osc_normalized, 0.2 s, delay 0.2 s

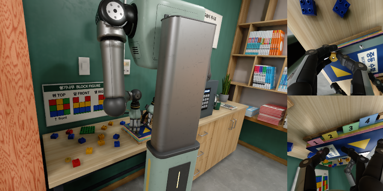R 323 -75 58, -3 52 -85, -100 4 6, 30, tips 0 -25 145, 23 103 129, 0 24 147, -23 103 129. L 245 36 63, -5 2 -100, 96 -28 -6, 12, tips 0 11 141, 23 -3 141, 0 -18 146, -23 -16 145. Base. Camera -562 388 534, 86 -43 -26, -43 -90 7

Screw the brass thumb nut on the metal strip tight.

[0.000, 0.000, 0.000, 0.000, 0.000, 0.000, 0.49, 0.000, 0.000, 0.000, 0.000, 0.000, 0.000, 0.000, 0.000, 0.000, 0.000, 0.000, 0.000, 0.001, -0.006, 0.000, 0.001, 0.003, -0.258, 0.99, 0.000, 0.000, 0.000, 0.000, 0.000, 0.000, 0.000, 0.000, 0.000, 0.000, 0.000, 0.000, 0.000, 0.000, 0.000]
